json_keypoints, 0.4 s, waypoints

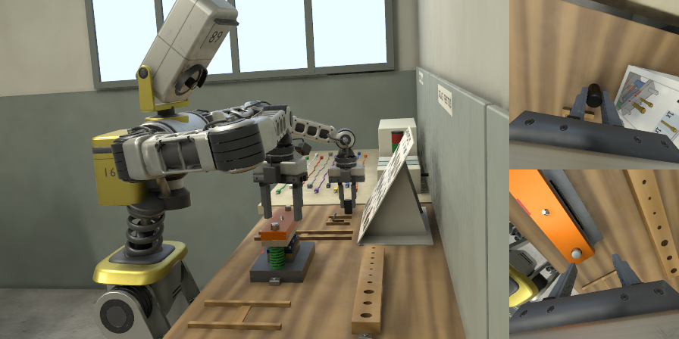R 321 -90 158, 0 1 -100, 94 -34 0, 65. L 416 552 31, 0 0 -100, 100 0 0, 24. Base. Camera 564 -1435 485, -21 96 -16, 98 21 -7
{"right": {"points": [320.5, -90.4, 278.2, 280.8, -75.2, 158.2, 360.7, -104.2, 158.3]}, "left": {"points": [415.9, 552.4, 151.4, 438.0, 551.9, 31.4, 393.9, 552.1, 31.4]}, "base": [0.0, 0.0, 0.000]}

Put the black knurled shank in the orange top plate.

{"right": {"points": [337.1, -176.6, 276.6, 302.5, -152.7, 156.5, 372.2, -201.3, 156.8]}, "left": {"points": [415.4, 551.9, 152.4, 426.4, 551.9, 32.5, 405.7, 552.0, 32.4]}, "base": [-0.4, 0.0, 0.000]}
